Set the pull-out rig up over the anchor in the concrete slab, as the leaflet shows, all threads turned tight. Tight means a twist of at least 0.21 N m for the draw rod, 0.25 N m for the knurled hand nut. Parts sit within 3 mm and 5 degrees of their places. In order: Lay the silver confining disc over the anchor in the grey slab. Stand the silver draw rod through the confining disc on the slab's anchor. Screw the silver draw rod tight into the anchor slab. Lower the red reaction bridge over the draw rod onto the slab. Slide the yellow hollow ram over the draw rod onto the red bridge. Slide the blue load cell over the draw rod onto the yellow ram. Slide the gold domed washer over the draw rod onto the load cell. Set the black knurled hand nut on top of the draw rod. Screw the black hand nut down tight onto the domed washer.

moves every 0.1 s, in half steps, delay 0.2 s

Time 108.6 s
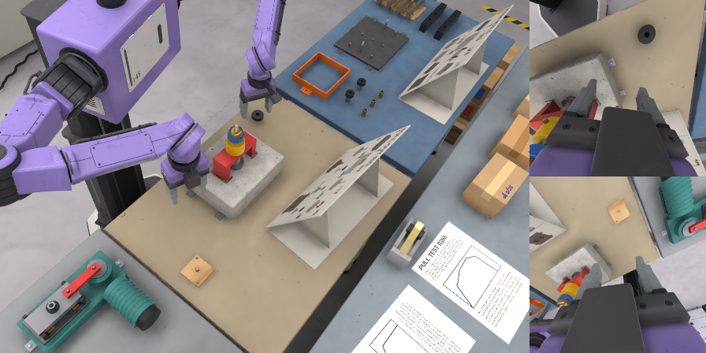C556 R475740398500600500414500449062e399674364 L518778500500600500590500543072e522683573

L513592585500464500500
L512582577500474498500
L507566562500486498500
L504546542
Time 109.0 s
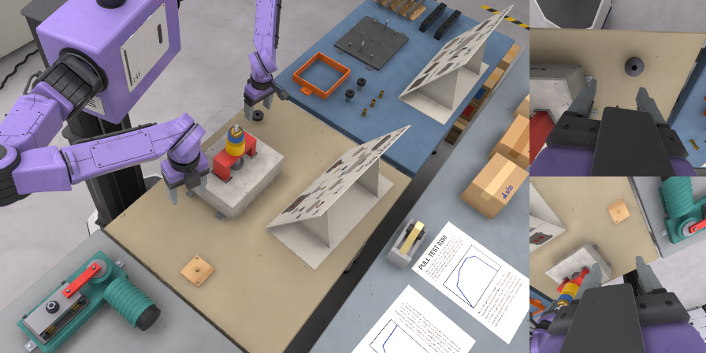C556 R475740398500600500414500449062e399674364 L520796516499600500573501568072e517692584

L503526522500498500500
L502510510
hold
hold
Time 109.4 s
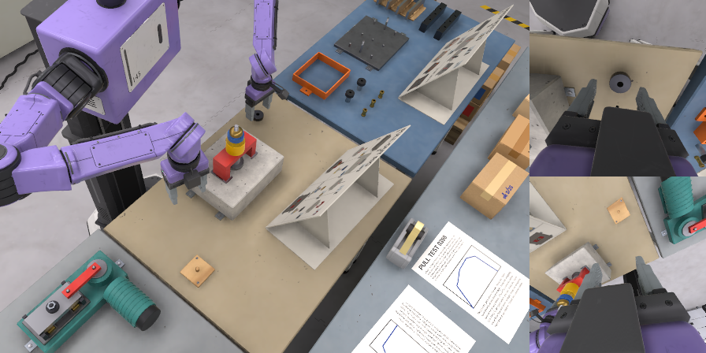C556 R475740398500600500414500449062e399674364 L521804524500600500570500571072e514696589

L500500500
hold
L500504502
L501510504
L501522506
L501532506
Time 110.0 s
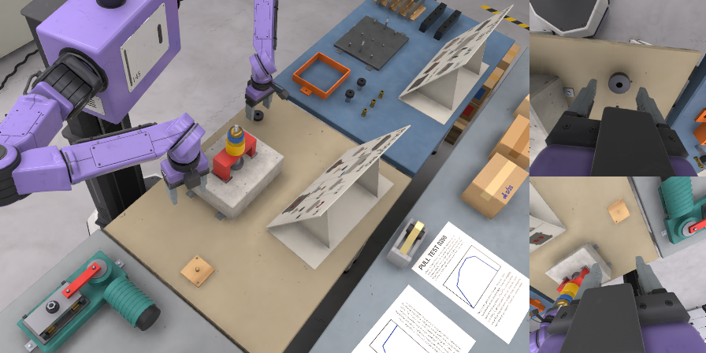C556 R475740398500600500414500449062e399674364 L521804524500600500570500571072e514696589

L501536504
L500528502
L500518500
hold
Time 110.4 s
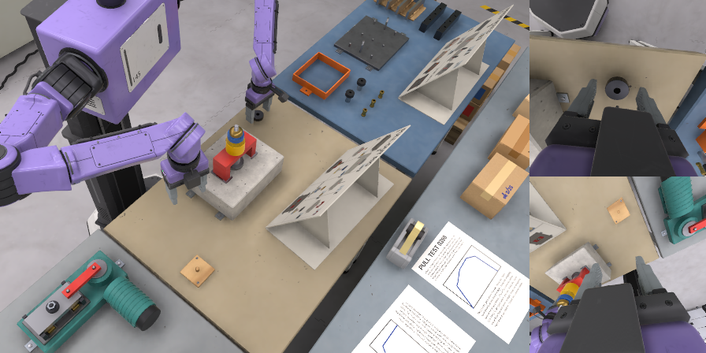C556 R475740398500600500414500449062e399674364 L522809525500600500570500571072e515698587

L498502500500500500460
L498500500500500500460
L500500500500500500460
L500500500500500500490
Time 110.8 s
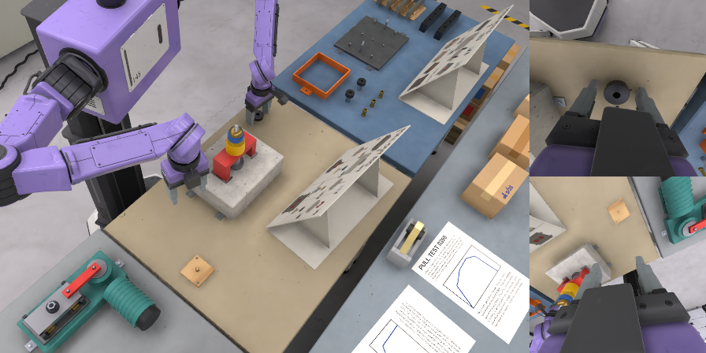C556 R475740398500600500414500449062e399674364 L522812525500600500570500571054e516699586

L500494500500500500490
L500482500500500500490
L499460494500492500500
L496436484500478500500
